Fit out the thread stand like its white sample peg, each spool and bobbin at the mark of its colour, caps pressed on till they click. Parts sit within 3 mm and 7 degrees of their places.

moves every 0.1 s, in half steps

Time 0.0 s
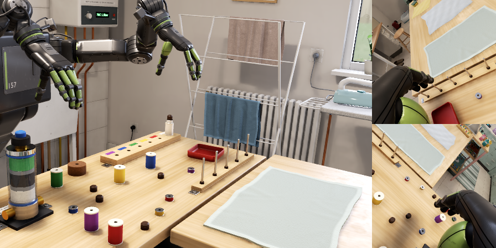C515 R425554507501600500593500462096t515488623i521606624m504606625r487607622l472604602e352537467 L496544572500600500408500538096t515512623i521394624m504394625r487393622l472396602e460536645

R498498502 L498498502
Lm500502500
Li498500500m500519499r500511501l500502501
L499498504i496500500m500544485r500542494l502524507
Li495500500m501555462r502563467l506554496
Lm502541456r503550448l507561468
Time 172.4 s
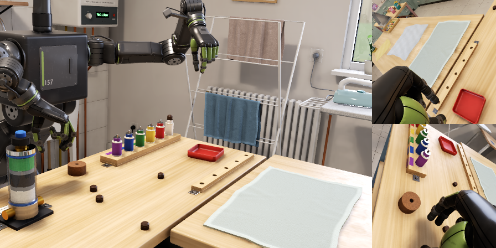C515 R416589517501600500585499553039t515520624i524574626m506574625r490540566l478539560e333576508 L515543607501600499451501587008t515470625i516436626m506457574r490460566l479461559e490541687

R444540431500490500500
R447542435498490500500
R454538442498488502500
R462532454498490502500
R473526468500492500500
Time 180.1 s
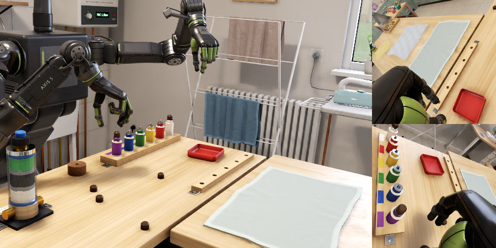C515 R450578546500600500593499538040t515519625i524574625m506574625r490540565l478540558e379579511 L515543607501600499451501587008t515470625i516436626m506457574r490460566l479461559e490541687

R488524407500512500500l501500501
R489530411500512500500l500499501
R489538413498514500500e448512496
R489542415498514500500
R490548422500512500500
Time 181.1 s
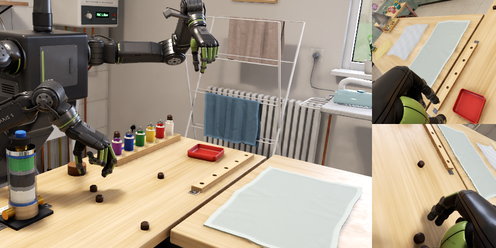C515 R446599510501600501599499516040t515519625i524574625m506574625r490540566l478539560e355584509 L515543607501600499451501587008t515470625i516436626m506457574r490460566l479461559e490541687

R498514498498504500500
hold
R498498502
hold
R498500502t500506500i500495500m501495500
R498512502
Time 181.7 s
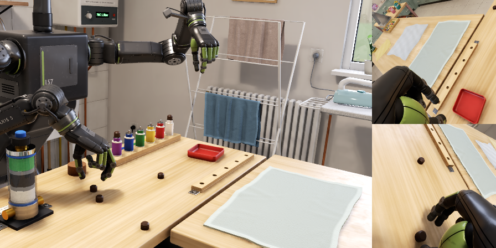C515 R446602510501600500599499514034t515522625i524572625m506571625r490540566l478539560e354585510 L515543607501600499451501587008t515470625i516436626m506457574r490460566l479461559e490540687

R500524502t500505500i500495500m500495500
R500530502t500505500i500495500m500495500
R498528502t500505500i500495500m500495500
R498520502t500505500i500495500m500495500
R498510502t500505500i500495500m500495500
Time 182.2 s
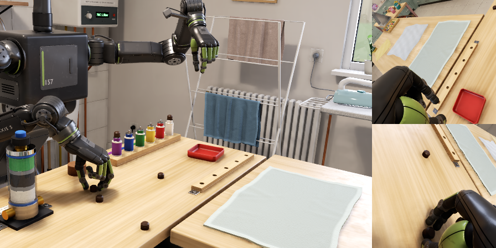C515 R446609510501600500599499514019t516530625i524564625m506564625r490540566l478539560e352587511 L515543607501600499451501587008t515470625i516436626m506457574r490460566l479461559e490540687

Rt499505500i500495500m500495500
Rt499505500i500495500m500495500
Rt499500500i500495500m500499500
Rt500503499i500499499m500499499
Rt501508498i499498499m500497499r500500499l501500499
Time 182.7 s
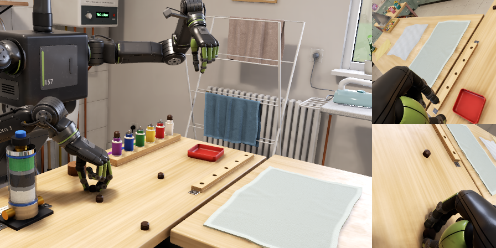C515 R446609510501600500599499514014t515531625i524559625m507561625r490540566l478539560e352588511 L515543607501600499451501587008t515470625i516436626m506457574r490460566l479461559e490540687

Rt502513496i499497498m499495498r500500497l501500497
Rt501510497i499496499
R500496502r500500497l501501497
R501484508t500507498m500495498r500500497l501501497
R503468519
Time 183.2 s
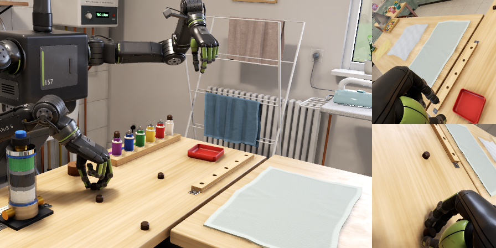C515 R446608510501600500599499514011t515534624i524560625m506560625r490540562l479540556e352587511 L515543607501600499451501587008t515470625i516436626m506457574r490460566l479461559e490540687

R505454535r500500497l500500498
R509444550
R512438567t500508498r500501497l500500498
R517436577
R518438584
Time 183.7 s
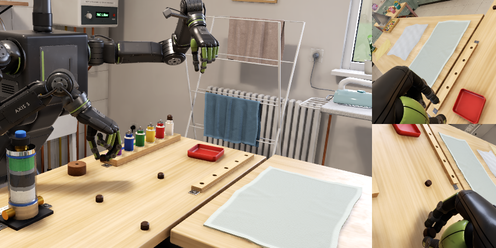C515 R450592527501600500599499514012t515533624i524560625m506560625r490541558l479540552e362585510 L515543607501600499451501587008t515470625i516436626m506457574r490460566l479461559e490540687

R515442585t501510497i499495498m500495498r500501499l500501499
R517450590t501511497i499494498m500494498
R516458593t501512496r500501499
R518464596r499501499l500501499
R518472598
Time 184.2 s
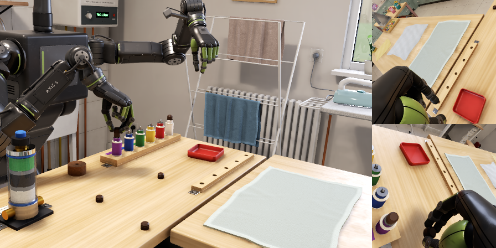C515 R455581552501600500599499514011t515534624i524559625m506560626r490542556l478541551e382582514 L515543607501600499451501587008t515470625i516436626m506457574r490460566l479461559e490540687

R518486598m500494497r500501499e569482525
R516498595e561482525
R514508583e550498532
R510516566e535510534
R507520548e520512525
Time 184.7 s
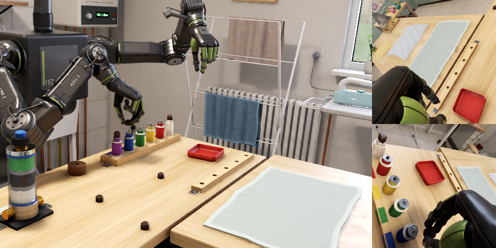C515 R460583574500600500599500514011t515534624i524559625m506560625r490543556l478542551e397581522 L515543607501600499451501587008t515470625i516436626m506457574r490460566l479461559e490540687

R503518531
R500510516
hold
hold
hold
R496502499
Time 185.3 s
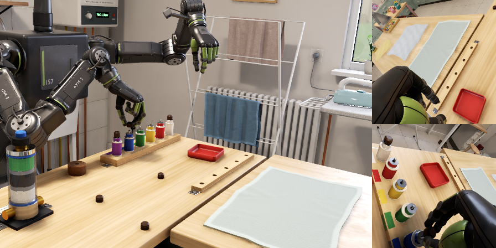C515 R460585578501600500599499514011t515534624i524559625m506560625r490543556l478542551e399582525 L515543607501600499451501587008t515470625i516436626m506457574r490460566l479461559e490540687

R496506499
R494508499
R494508499
R496510499
R498510500
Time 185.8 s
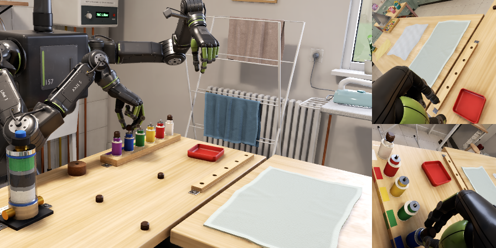C515 R460588578501600500599499514011t515534624i524559625m506560625r490543556l478542551e397584525 L515543607501600499451501587008t515470625i516436626m506457574r490460566l479461559e490540687

R498510498
R496506497
R496502499
hold
Rt500511497
hold
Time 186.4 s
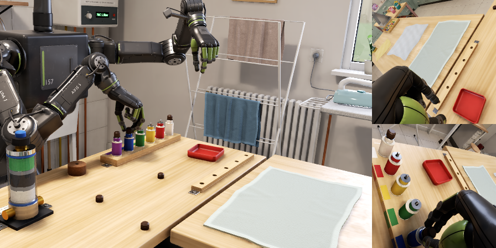C515 R460590578501600500599499514011t515534624i524559625m506560625r490543556l478542551e396585524 L515543607501600499451501587008t515470625i516436626m506457574r490460566l479461559e490540687

Rt500506499i499497499m500497499
R498496500t500501500i500501500m500500501
R498494500t500498500i500503500m500502500
Rt500496500i500504500m500504500
Rt500490499i500510500m500511499r500499502l500499501
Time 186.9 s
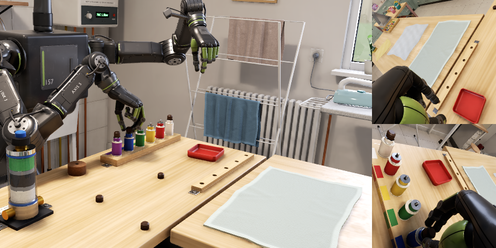C515 R460589578501600500599499514016t515531625i524562625m506562626r490543556l478542551e397584525 L515543607501600499451501587008t515470625i516436626m506457574r490460566l479461559e490540687

R498496498t500488499i500512500m500513499r500497503l501497503
R498488498t500491500m500509500r500498506l501498505
R496476499t500496500r500499504
R497462491500502500500r500500503l500500502
R496450475500506500500r500500502l500500502e510458477
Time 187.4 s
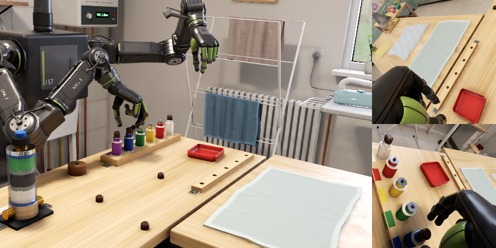C515 R460585577501600500599499514039t515520624i524574625m506574625r490540562l479539556e399582524 L515543607501600499451501587008t515470625i516436626m506457574r490460566l479461559e490540687

R493450450500510500500r500500502e490450458
R491466424500514500500r500500502e466466454
R490482407502514500500r500500502l500500502
R489494401502514500500r500500502
R489504401500516500500
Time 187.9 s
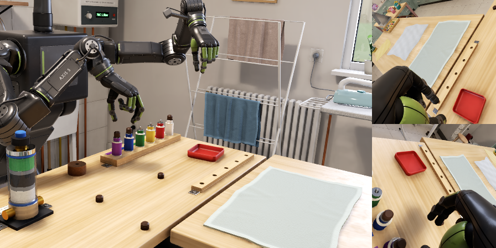C515 R458577559501600501600499503039t515520624i524574625m506574625r490540564l478539558e389574513 L515543607501600499451501587008t515470625i516436626m506457574r490460566l479461559e490541687

R491512401498516500500r500500501l501500501
R490516403498516500500
R490520403500514500500
R490524405500514500500
R490528405500516500500
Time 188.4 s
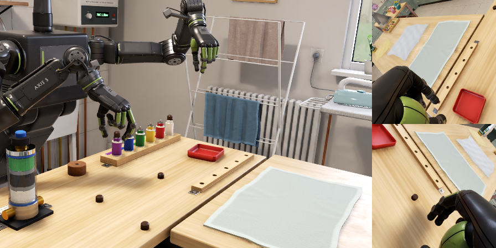C515 R456581533501600501599500489039t515520624i524574625m506574625r490540566l479539559e373575507 L515543607501600499451501587008t515470625i516436626m506457574r490460566l479461559e490541687

R490530407498516500500e456512495
R490532407498516500500e462514498
R491538412500514500500
R492540418500514500500
R491540428498516500500
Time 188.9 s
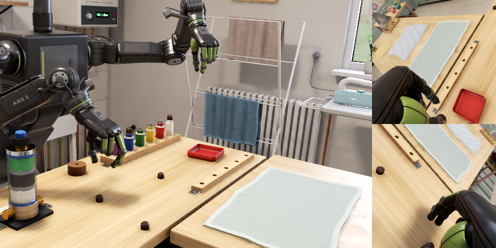C515 R454592505501600501596500474039t515520624i524574625m506574625r490540566l479539559e362577506 L515543607501600499451501587008t515470625i516436626m506457574r490460566l479461559e490541687

R493540442498516498500
R494536461498514498500
R497532477498510500500
R499522492500506500500
hold
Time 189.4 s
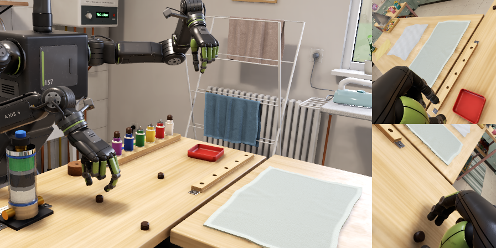C515 R453601495501600501593499463039t515520624i524574625m506574625r490540566l479539559e358580507 L515543607501600499451501587008t515470625i516436626m506457574r490460566l479461559e490541687

R498498502
hold
R498498502
hold
hold
R500498502
hold
R500498502
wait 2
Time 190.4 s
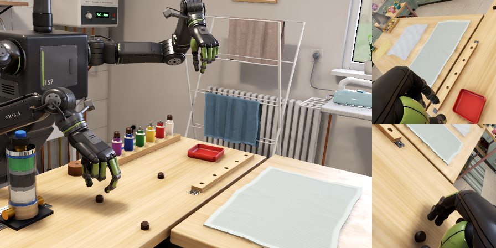C515 R453602495501600501593499463039t515520624i524574625m506574625r490540566l479539559e358580507 L515543607501600499451501587008t515470625i516436626m506457574r490460566l479461559e490541687

R498512502t500504500i500495500m500495500
R498526502
R498530502t500504500i500495500m500495500
R498526502t500503500i500495500m500495500
R498520502t500503500i500495500m500495500
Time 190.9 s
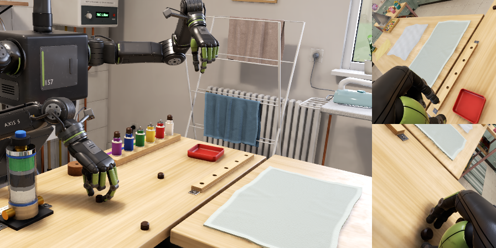C515 R453608495501600501593499463029t515524624i524568625m506568625r490540566l479539559e357582508 L515543607501600499451501587008t515470625i516436626m506457574r490460566l479461559e490541687

R498512502t500503500i500495500m500495500
Rt500503500i500495500m500495500
Rt500504500i500495500m500495500
Rt500504500i500495500m500495500
Rt500504500i499495500m500495500
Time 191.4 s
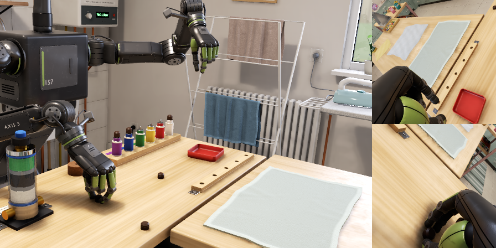C515 R453610495501600501593499463015t515529624i524559625m506559626r490540566l479539559e356583508 L515543607501600499451501587008t515470625i516436626m506457574r490460566l479461559e490541687

Rt500504500i499495500m500494500
Rt500501500i500499500m500499500
Rt501505499i500498499m500498499
R500496502t501510497i499497498m500497497r500500497l500500498
R500484510t501512496i499495498m500495497
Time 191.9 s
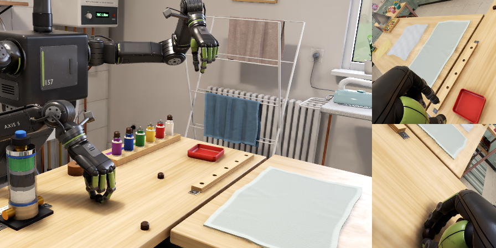C515 R453609496501600501593499463012t515531624i524558625m506557625r490540564l479539558e357583508 L515543607501600499451501587008t515470625i516436626m506457574r490460566l479461559e490541687

R503470523498498500500r500500497l501500497
R506458541498496500500t501511497i499493498m500494498r500500497
R507452558500496500500l501501497
R511448574500496500500r500500497
R513444585500496500500
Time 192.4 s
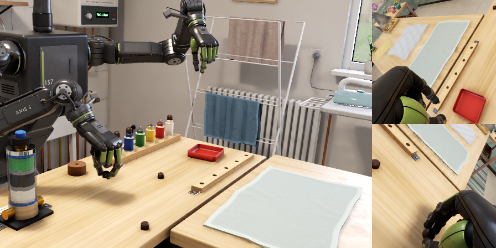C515 R455598510501600500594499466011t515531624i524557625m507557625r491540560l479540554e362582508 L515543607501600499451501587008t515470625i516436626m506457574r490460566l479461559e490541687

R514446591500496500500r500500497l500500498
R514450593502494500500
R514456595502494500500
R512460597i498495498r499501499l500501498
R513464599500496500500
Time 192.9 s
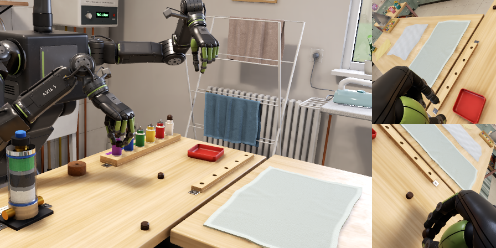C515 R459587533501600500595499469011t515531624i524557625m507557625r491540558l479540552e378581512 L515543607501600499451501587008t515470625i516436626m506457574r490460566l479461559e490541687

R513468599500494500500e573484525
R513472601500494500500r500501499l500501499e568464516
R513478601e563446510
R513484601500496500500e561440511
R513490601502494500500r500502499e562440519
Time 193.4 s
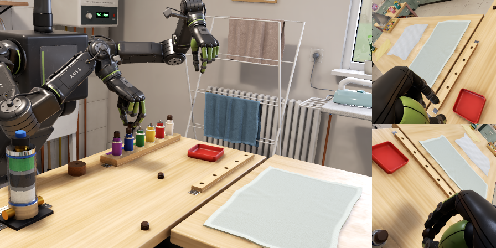C515 R464580564501600500597499474011t515531624i523558625m507557625r490541556l478542551e397570516 L515543607501600499451501587008t515470625i516436626m506457574r490460566l479461559e490541687

R513498601502494500500e561448527
R512508597e559464539
R509514584500496500500t500510498i500495499m499495498e552486546
R508516568500494500500t500509498i500496499m499496498e537488534
R505516549t500508498e524482518
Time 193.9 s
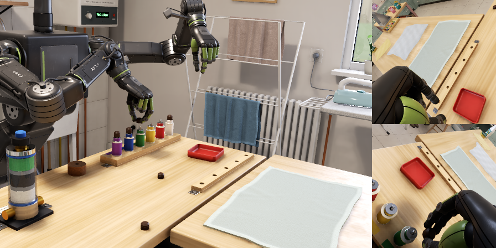C515 R468584587500600500598500478011t515531624i524558626m506557625r490543556l478542551e411561526 L515544607501600499451501587008t515470625i516436626m506457574r490460566l479461559e490541687

R503512533502498498500e516478513
R500506516t501508498l500500501e507486505
R497500504
hold
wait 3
R496498497
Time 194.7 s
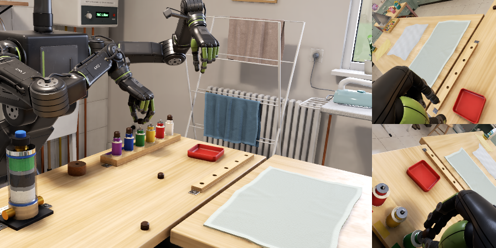C515 R468585590501600501598500479011t515531624i524557625m506557625r490543556l478542551e414558527 L515543607501600499451501587008t515470625i516436626m506457574r490460566l479461559e490541687

hold
R496498497
hold
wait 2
R498502502
R498508502e500490498
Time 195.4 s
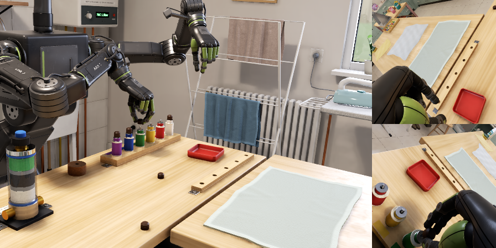C515 R468585590501600501598500479011t515531624i524557625m506557625r490543556l478542551e413558527 L515543607501600499451501587008t515470625i516436626m506457574r490460566l479461559e490541687

R498510502e500488498
R498508500e497494493
R496508499e498498498
R496510499e498500498
R496508499m500497499e498500498
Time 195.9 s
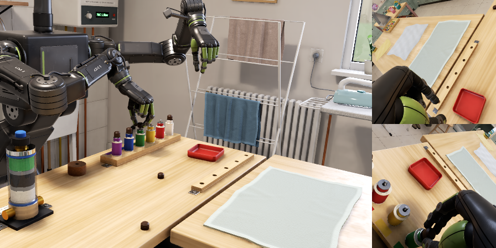C515 R468589590500600501598500479011t515531624i524557625m506557625r490543556l478542551e413557526 L515544607501600499451501587008t515470625i516436626m506457574r490460566l479461559e490541687

hold
R498500500
hold
hold
R496496499t500506499i499497499m500498499
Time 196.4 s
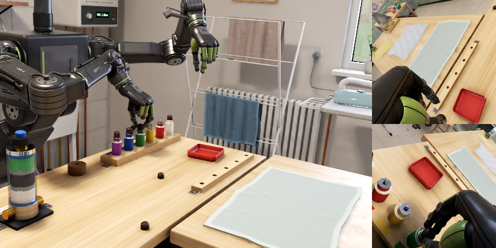C515 R468590590501600501598500479011t515531624i524558625m506557626r490543556l478542551e413557526 L515543607501600499451501587008t515470625i516436626m506457574r490460566l479461559e490541687

R496494499t500501500i500499500m500499500
R498494500t500498500i500502500m500502500
Rt500497500i500504500m500504500
R498496500t500494500i500509500m500509500r500499501l500500501
R498494500t500488500i500515500m500516500r500498504l501498503
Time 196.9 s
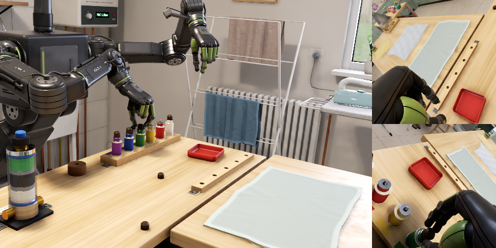C515 R468589590500600501598500479020t515527625i524562626m506562626r490543556l478542551e413556526 L515543607501600499451501587008t515470625i516436626m506457574r490460566l479461559e490541687

R496482499500502500500t500492500m500512500r500499503l500499503
R497466495500506500500i499507500r500499506l501498505
R501448482500510500500t501500500l500500503e501448492
R503438464500514500500l500500503e493432483
R506446434500516500500r500500502l500500502
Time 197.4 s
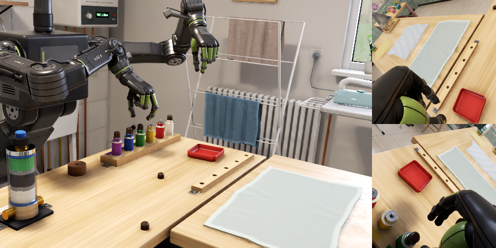C515 R469579586500600501596500472039t515519625i523574626m506574626r490541563l478540557e413547524 L515543607501600499451501587008t515470625i516436626m506457574r490460566l479461559e490541687

R510464410500514500500r500500502
R512482397500514500500
R512494395500514500500r500500502l501500501
R510504396500514500500r500499501
R512508397500514500500
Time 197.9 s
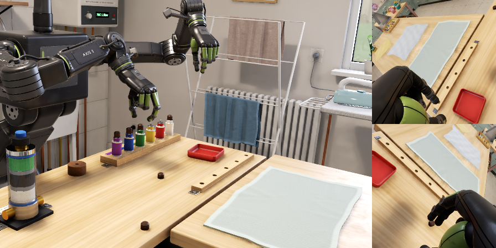C515 R472575560500600501591500459039t515520625i523574626m506574626r490541566l479540559e400546513 L515543607501600499451501587008t515470625i516436626m506457574r490460566l479461559e490541687

R512512397498514500500
R510516396498514498500
R509518398500514498500
R511520399500514500500
R511522399498514500500
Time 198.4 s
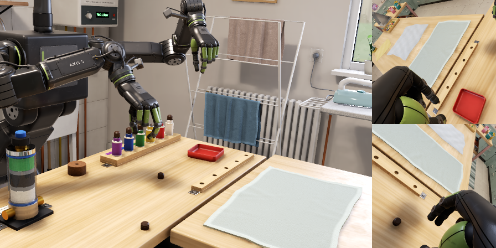C515 R475579534501600501586500449039t515520625i523574626m506574626r490540566l479540559e389550507 L515543607501600499451501587008t515470625i516436626m506457574r490460566l479461559e490541687

R511524401498514500500
R509526400500514500500
R511526401500514498500
R511526401498514498500
R511530403498514500500
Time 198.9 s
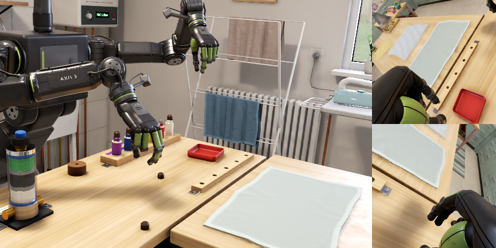C515 R479587504501600501578500437039t515520625i523574626m506574626r490540566l479540559e385553505 L515543607501600499451501587008t515470625i516436626m506457574r490460566l479461559e490541687

R511530403500514500500
R510530404500514498500
R510530406498514498500
R510530410498514500500
R510528421498514500500
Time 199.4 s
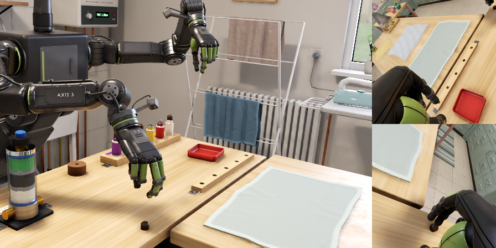C515 R482595480501600501570500428039t515520625i523574626m506574626r490540566l479540559e389555507 L515543607501600499451501587008t515470625i516436626m506457574r490460566l479461559e490541687

R508524434498514498500
R505518452498510498500
R504514470498508500500
R502506486
hold
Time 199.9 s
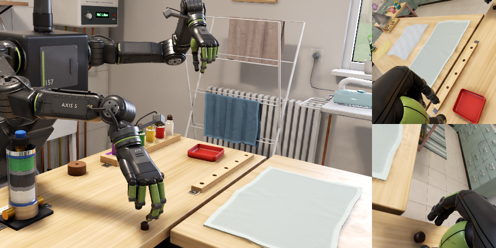C515 R484601465501600501562500421039t515520625i523574626m506574626r490540566l479540559e396556511 L515543607501600499451501587008t515470625i516436626m506457574r490460566l479461559e490541688

hold
hold
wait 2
R499498504
hold
hold
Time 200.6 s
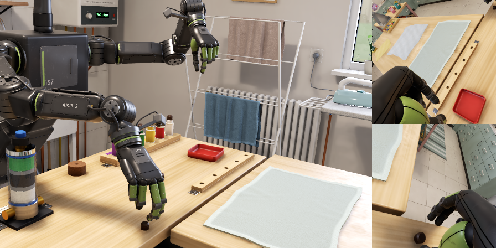C515 R485601465501600501562500421039t515520625i523574626m506574626r490540566l479540559e396556511 L515543607501600499451501587008t515470625i516436626m506457574r490460566l479461559e490541688

hold
R495512503t500506500i500494500m500494500
R495526503e502506502
R496530501i500494500m500494500
R496524499t500505500i500494500m500494500
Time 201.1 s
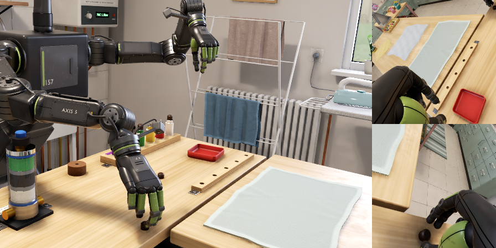C515 R484607465501600501562500421027t515525625i523568626m506568626r490540566l479540559e396557511 L515543607501600499451501587008t515470625i516436626m506457574r490460566l479461559e490540688

R498520502t500505500i500494500m500494500
R498510502t500505500i500494500m500494500
R498502502t499505500i500494500m500494500
Rt499505500i500494500m500494500
Rt500503500i500493500m500494500
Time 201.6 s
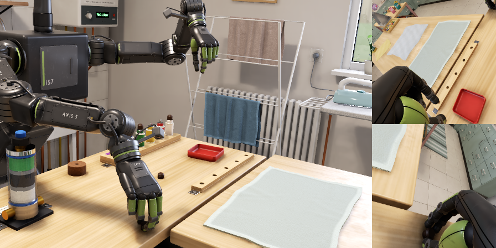C515 R484609465501600501562500421013t515531625i524559626m506559626r490540566l479540559e396559512 L515543607501600499451501587008t515470625i516436626m506457574r490460566l479461559e490541688

Rt500503499i500498499m500498499
Rt501509497i499497498m500497497r500500499l500500499
Rt502514496i499496498m500496497r500500497l500500497
Ri499494498m500495497
R497496504m500494498r500500497
